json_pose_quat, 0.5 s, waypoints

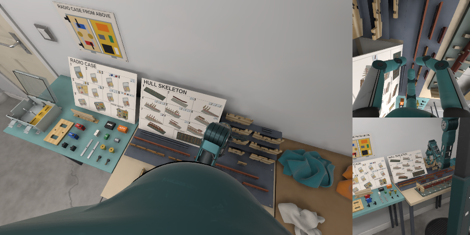R 396 -107 963, 1 1 -100, -86 51 0, 25, tips 0 -21 153, 18 10 152, -18 10 152. Base. Camera 98 11 1642, 52 9 -85, 16 -99 0
{"arm": {"position": [0.396, -0.107, 0.963], "rotation": [0.007, -0.497, 0.868, 0.004], "gripper": 0.025, "thumb": [0.000, -0.021, 0.153], "index": [0.018, 0.010, 0.152], "middle": [-0.018, 0.010, 0.152]}, "base": [0.000, 0.000, 0.000]}

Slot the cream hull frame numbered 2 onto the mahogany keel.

{"arm": {"position": [0.491, -0.286, 0.961], "rotation": [0.032, -0.268, 0.963, -0.017]}}
